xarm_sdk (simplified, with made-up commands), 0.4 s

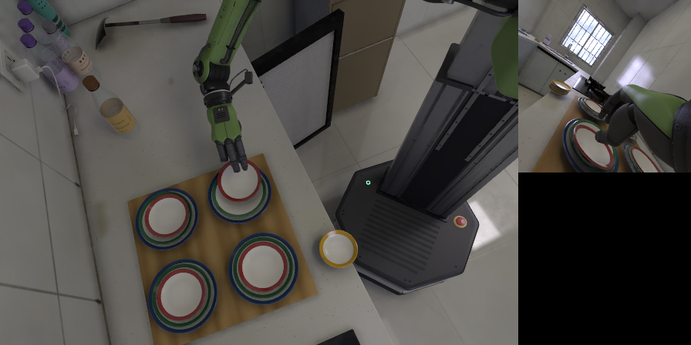R 306 -453 505, 40 34 -85, 65 55 53, 22, tips 15 28 125, 24 66 125, 6 65 125, -10 40 66. Base. Camera 570 -157 1254, -31 -29 -90, -48 87 -11
arm.set_servo_cartesian([306.2, -453.4, 505.2, 148.0, -0.1, 130.3])
arm.set_gripper_position(199)
arm.move_thumb(15.0, 28.0, 124.8)
arm.move_index(24.2, 65.6, 125.2)
arm.move_middle(5.9, 65.3, 125.4)
arm.move_ring(-9.9, 40.2, 66.1)
base.move(0.0, 0.0, 0.0)

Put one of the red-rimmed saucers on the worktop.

arm.set_servo_cartesian([279.0, -461.4, 506.8, 146.8, -0.3, 133.3])
arm.set_gripper_position(204)
arm.move_thumb(15.3, 27.8, 124.7)
arm.move_middle(5.9, 65.4, 125.4)
arm.move_ring(-9.9, 40.4, 65.7)
base.move(-0.2, 0.0, 0.0)
